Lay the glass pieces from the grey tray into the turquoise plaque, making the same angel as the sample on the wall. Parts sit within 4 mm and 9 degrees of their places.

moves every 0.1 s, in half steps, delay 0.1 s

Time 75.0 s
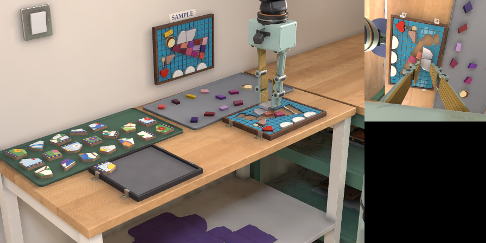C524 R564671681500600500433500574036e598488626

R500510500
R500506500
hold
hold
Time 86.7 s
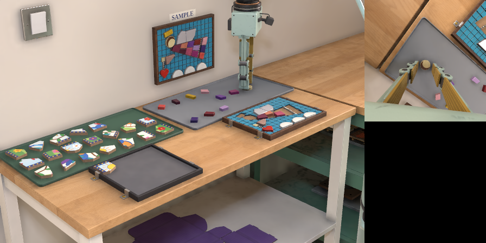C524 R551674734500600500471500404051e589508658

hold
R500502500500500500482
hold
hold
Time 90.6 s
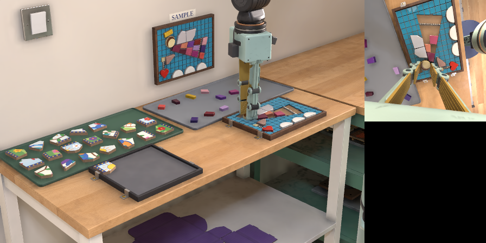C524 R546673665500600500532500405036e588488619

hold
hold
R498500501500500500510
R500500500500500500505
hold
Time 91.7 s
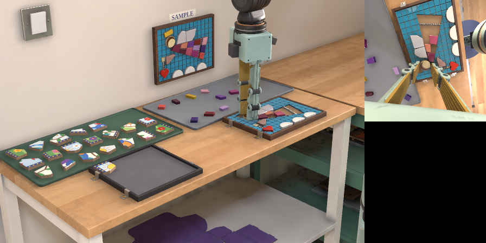C524 R546673665500600500532500405041e587488619

R495476506500498500508
R482466523500494500500
R465468544500490500500
R448476565500486500500
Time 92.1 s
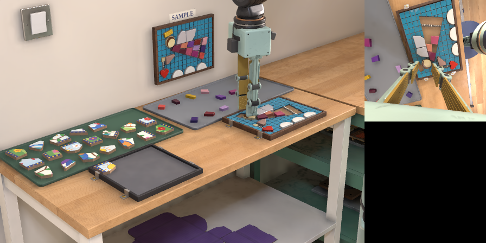C524 R544669667499600500533500406049e589487617

R435486579502482499500
R430496585503480501500
R427502584503480501500
R428502586502480503500
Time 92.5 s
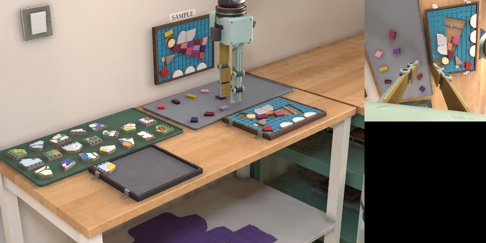C524 R530665685500600500547500411049e581494627

R428502586504480502500
R430500585505482504500
R429504583505482504500
R439516574505484504500
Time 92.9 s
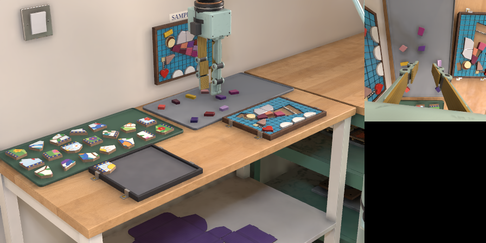C524 R517665701500600500557500418049e574500636

R447526561505486504500
R464528542505490504500
R479524526505494504500
R491516511
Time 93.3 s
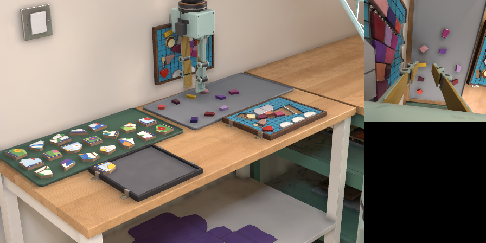C524 R506669714500600500566500424049e566510645

hold
hold
hold
R500506500
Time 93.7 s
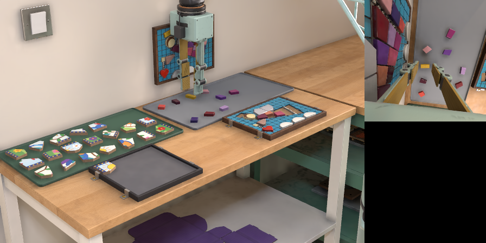C524 R505671715498600502566503425049e566510646

R500512500
R500516500
R500516500
R500514500
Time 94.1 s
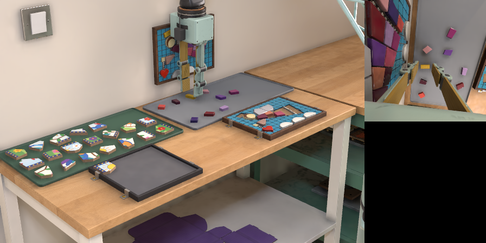C524 R505673715498600502566503425049e565511646

R500510500
hold
hold
R500498500500500500482
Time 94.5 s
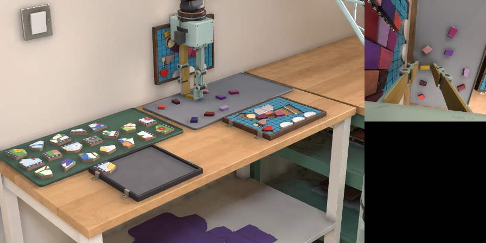C524 R505675715498600502566503425049e564512647

hold
R500500500
hold
hold
hold
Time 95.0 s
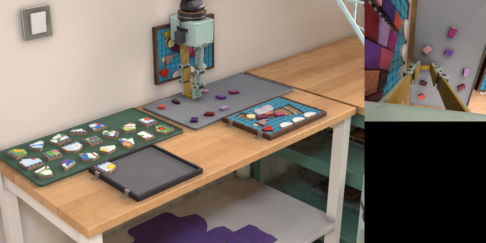C524 R505675716498600502566503425035e564512647

hold
R500500500500500500495
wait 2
R502488496500498500500
R508474490500494500500
R520460476500478500500
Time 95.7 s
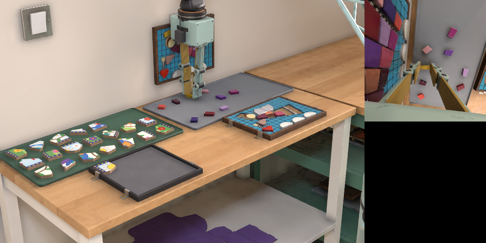C524 R505672714498600503568503427035e566510645

R530458462499460498500
R543466446498440497500
R551480433499428496500
R556492427499422496500
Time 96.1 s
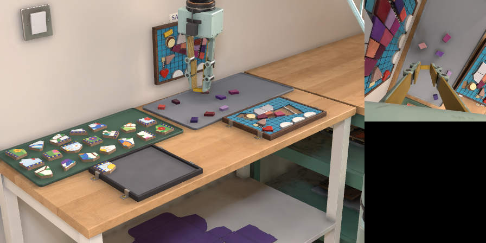C524 R512666706498600503589503454035e571503639

R560496425497422495500
R560500425497422495500
R561500423497422495500
R560500425497420495500
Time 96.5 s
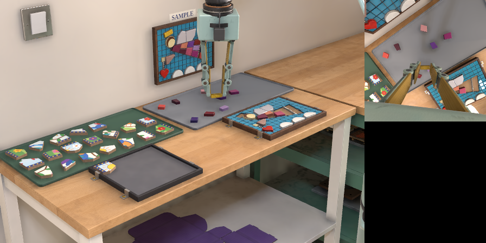C524 R527665687498600503598502518035e581493626

R559502427497422495500
R552510435497432495500
R543518446497446495500
R528522463495462496500
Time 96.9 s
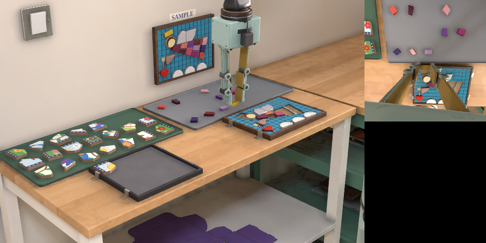C524 R538667673499600502576500564035e587488619

R517518479495478496500
R507512493496490498500
hold
R500500500500500500500
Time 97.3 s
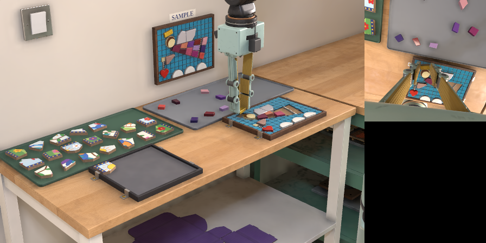C524 R540670670500600500569500572035e586489620

hold
hold
R500506500
R500510500
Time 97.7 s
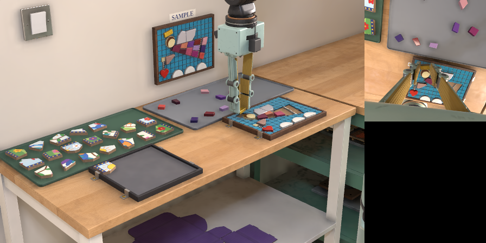C524 R540670670500600500569500572035e586489620

R501514502
R501512502
R498510501
R499506498
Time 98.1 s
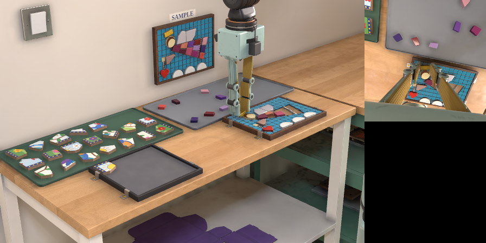C524 R540673670500600500569500572035e584490622

hold
R502502499
hold
hold
R500500500500500500510
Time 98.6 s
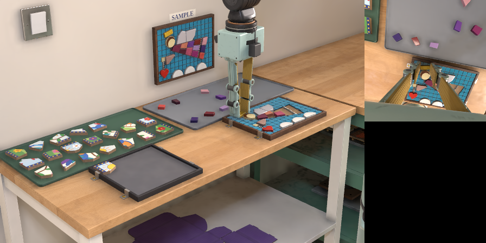C524 R540673670500600500569500572035e584490622

R500500500500500500506
hold
hold
hold
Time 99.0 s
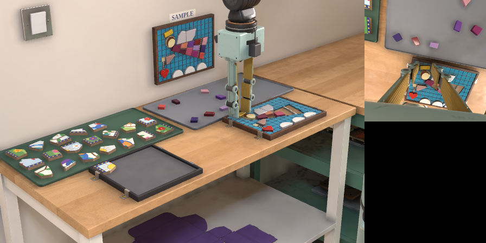C524 R540673670500600500569500572041e584490622

hold
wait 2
R498486501
R492474503500502500500
R472466509500504500500
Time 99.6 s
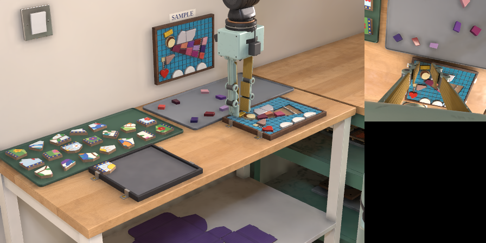C524 R540671670500600500569500572041e585490622

R447470522500506500500
R423478529499508498500
R406486536500510500500
R398496539500512500500
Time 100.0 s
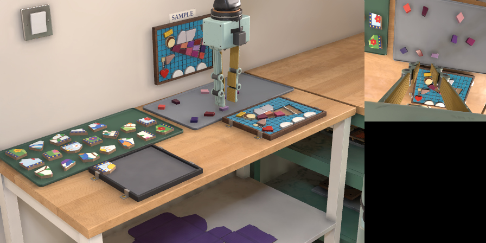C524 R527665675501600500573500568041e582490621

R400500538501512502500
R398502539501512502500
R398502539501512504500
R398502539501512504500
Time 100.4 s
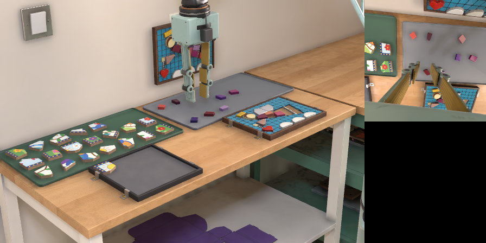C524 R506665683502600499579499561041e569498626

R401504537502512503500
R411514533502510503500
R426526530503508505500
R449530521502506506500
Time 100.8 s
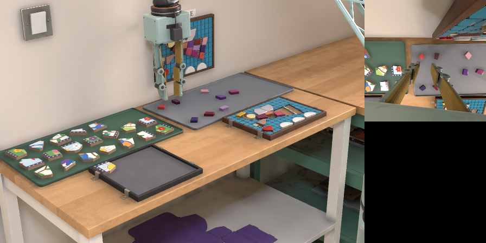C524 R486666691502600499584499554041e557508632

R468526510
R486516505
R496506501502500503500
hold
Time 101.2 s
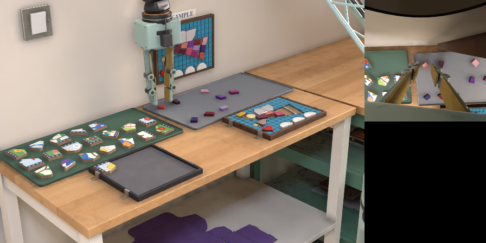C524 R480671693501600499585500553041e551513635

hold
R502506499
R502510499
R500516500
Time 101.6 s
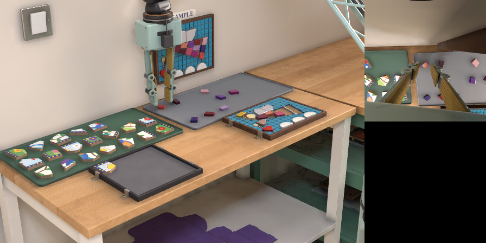C524 R480672693500600500585500553041e551513635

R500516500
R500514500
R500508500
hold
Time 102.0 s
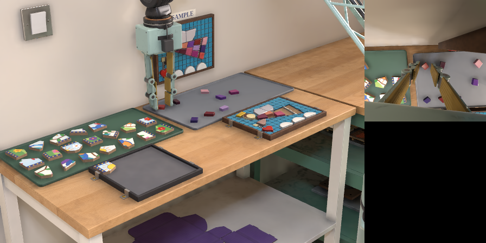C524 R480675693500600500585500553041e550514636

R500502500500500500483
R500500500
hold
hold
hold
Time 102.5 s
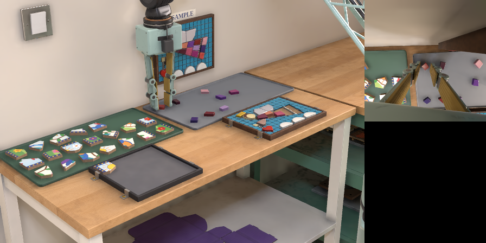C524 R480675693500600500585500553029e550514636

hold
hold
R500500500500500500495
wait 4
R502488499500502500500
R507474500500506500500
R528460495500520500500
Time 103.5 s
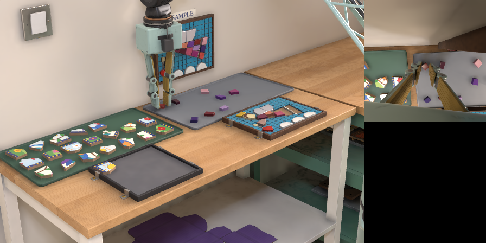C524 R481672693500600500586500551027e552513635

R552458491500536500500
R579466484500552500500
R595480483499564498500
R602492483498570497500
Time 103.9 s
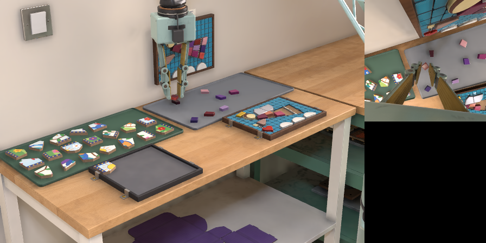C524 R496666690499600501599501517027e563503630

R601496481498570497500
R603500480498570497500
R603498480498570497500
R602500483498572497500
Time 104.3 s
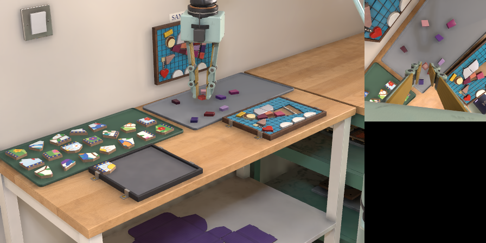C524 R515665686498600501596502471027e573497628

R604500482497570495500
R604500482497570495500
R602500483498570497500
R601500481499570496500
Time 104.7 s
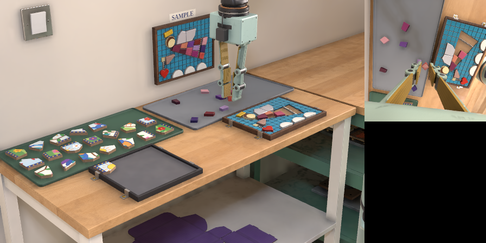C524 R540665682498600500562501422027e589489624

R603500480499572496500
R603500480498572494500
R602500483498570494500
R602500483497570495500
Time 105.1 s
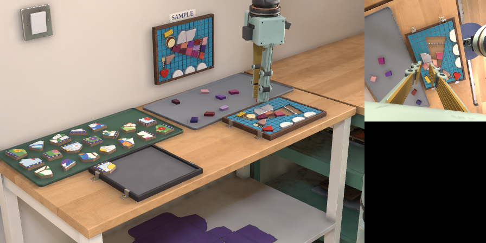C524 R562665678498600500514500401027e601485620

R601500481499568496500
R589510485499562496500
R573520486499550496500
R550524492498534494500
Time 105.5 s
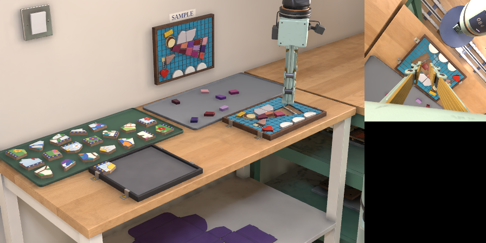C524 R579666674498600500472500404027e609482618

R531520496498520494500
R513512498499510496500
hold
hold
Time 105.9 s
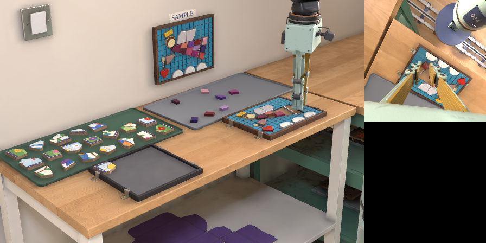C524 R585670673500600499459499409027e610483620

hold
R500506500
R500510500
R500514500
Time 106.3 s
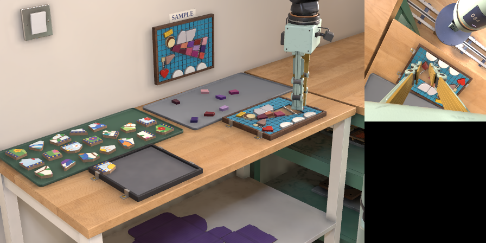C524 R585671673500600499459500409027e609483621

R500514500
R501512502
R500506500
R500502500
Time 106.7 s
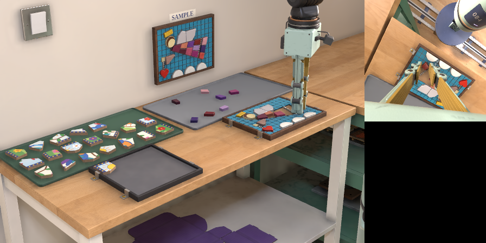C524 R585673673500600500459499409027e608484624

hold
hold
hold
R500500500502500499510
R500500500502500499506
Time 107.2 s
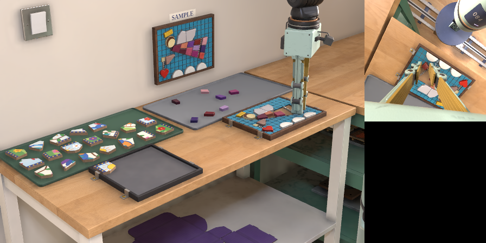C524 R585673674500600500459500409027e608484624

hold
hold
hold
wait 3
R498488501500498500500
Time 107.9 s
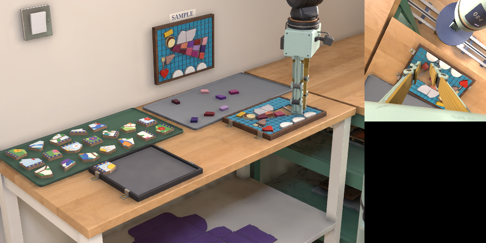C524 R585673673500600500459500409033e608484623

R495474506500496500503
R480466521498490501500
R462468543498480501500
R442476564499470498500
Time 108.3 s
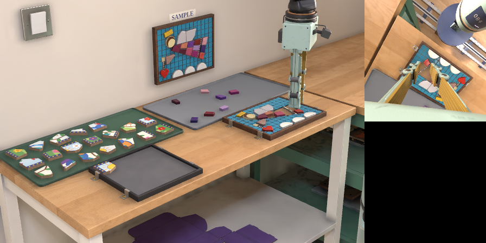C524 R581667678500600500467500406036e609483621

R430486578500462500500
R425496586500460500500
R425500586501460502500
R424502584502460503500
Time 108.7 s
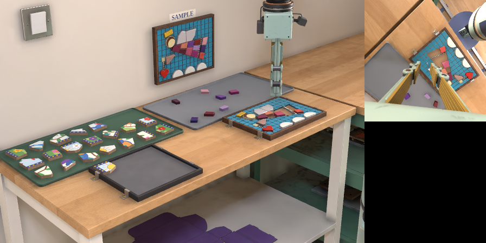C524 R568665693501600499491499400036e603487628

R424502584502460503500
R424502584502460503500
R425504586502462503500
R435514574504466502500
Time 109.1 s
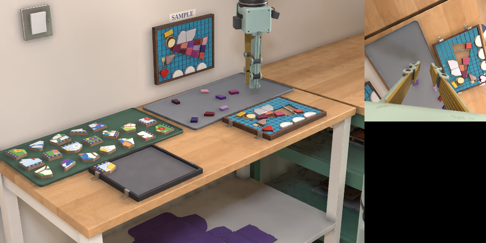C524 R550665713501600498524498403036e591497642

R446526562504472502500
R461530542505480504500
R478526525503488505500
R491514511
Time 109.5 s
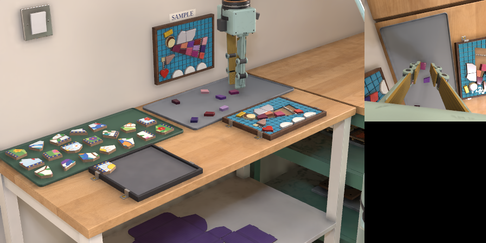C524 R541670723501600499540498408036e584505651

hold
hold
hold
R500506500
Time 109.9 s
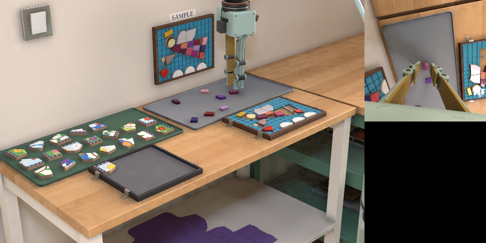C524 R541671724500600500540500408036e585505651

R502512499
R500518500
R500516500
R500512500
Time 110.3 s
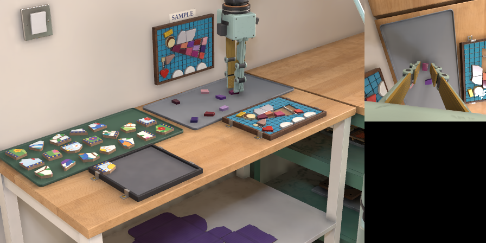C524 R541674724500600500540500408036e584506652

R502508499
hold
hold
hold
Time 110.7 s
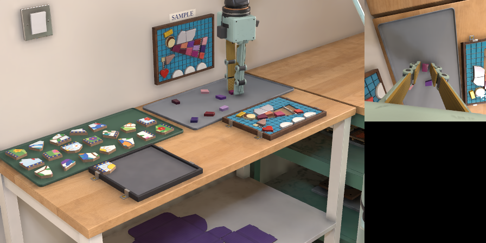C524 R541675724500600500540500408036e584506653

R498500501500500500482
hold
R499500498
hold
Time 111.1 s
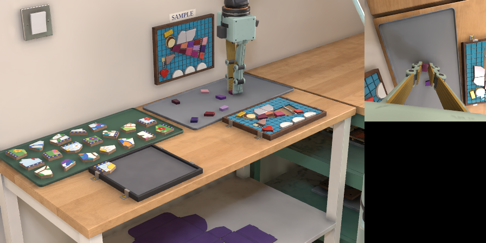C524 R541675724500600500540500408022e584506653

R500500500
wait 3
R502488499
R505474494
R517460476
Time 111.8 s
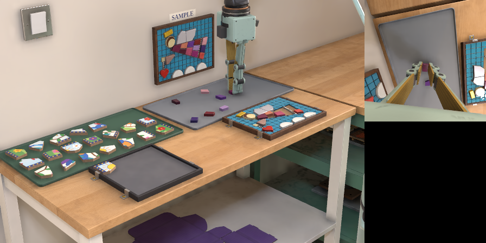C524 R541673723500600500540500408022e585505651

R531456454
R548464433
R558480419
R562494413
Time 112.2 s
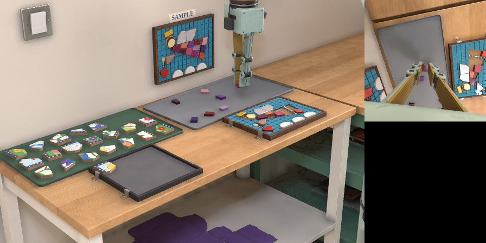C524 R549666712499600501540502408022e593495639

R562496411496502498500
R562498411
R563500412495502496500
R562500413
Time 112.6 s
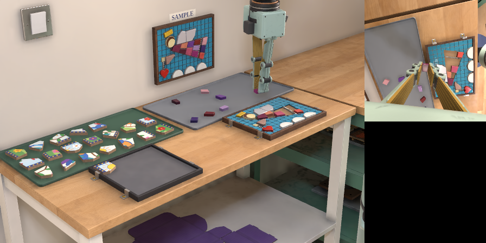C524 R562665693498600502539502408022e601487627

R561502416
R556510422
R544520438496502498500
R529524458
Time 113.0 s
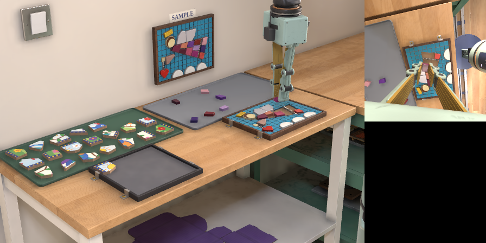C524 R573666678499600501538502408022e606483619

R519520475
R508512490
hold
hold
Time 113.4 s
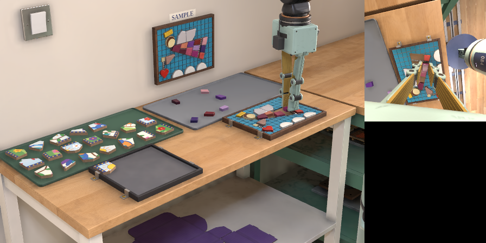C524 R578670671499600500538500407022e606483619

R500500500
hold
R502504499
R500510500500502500500
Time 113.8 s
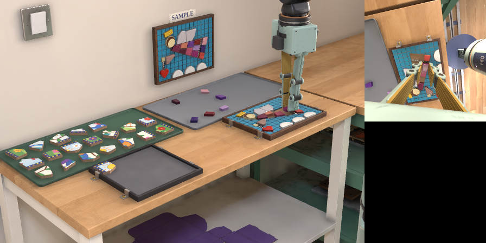C524 R578670671500600500538500407022e606483620

R500514500
R500514500
R500510500
R498506501
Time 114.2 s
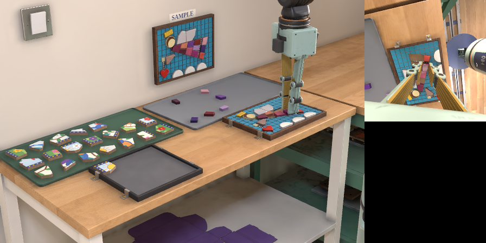C524 R578672671500600500537500407022e605484622

R500502500
hold
R500500500
hold
R500500500500500500510
